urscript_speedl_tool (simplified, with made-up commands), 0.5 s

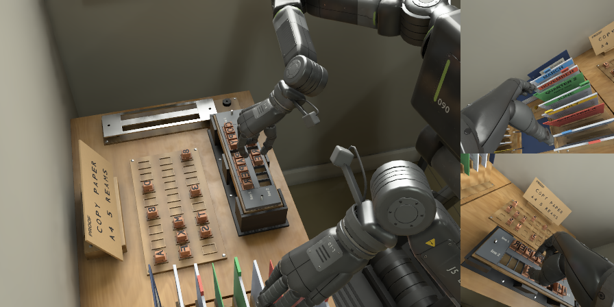R 61 891 790, 0 100 0, -97 0 -23, 15, tips 15 26 124, 15 68 126, 7 44 68, -10 41 59, -22 39 54. L 105 690 343, 0 100 0, 93 0 37, 96, tips 15 12 123, 21 -106 124, 4 -106 125, -13 -107 122, -28 -104 102. Base. Camera 1015, 0 75 66, 100 -1 0

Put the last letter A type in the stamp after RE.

right: speedl(in_tool([0.119, 0.195, 0.012, 0.00, 0.00, 0.00]), a=5)
right: rq_move(217)
right: set_thumb([0.000, 0.000, 0.000])
right: set_index([0.000, 0.000, 0.000])
right: set_middle([0.000, -0.001, 0.005])
right: set_ring([0.000, -0.001, 0.009])
right: set_little([0.000, 0.000, 0.005])
left: speedl(in_tool([0.000, -0.001, 0.001, 0.00, 0.00, 0.00]), a=5)
left: rq_move(0)
left: set_thumb([0.000, 0.000, 0.000])
left: set_index([0.000, 0.000, 0.000])
left: set_middle([0.000, 0.000, 0.000])
left: set_ring([0.000, 0.000, 0.000])
left: set_little([0.000, 0.000, 0.000])
set_base([0.000, 0.000, 0.000])
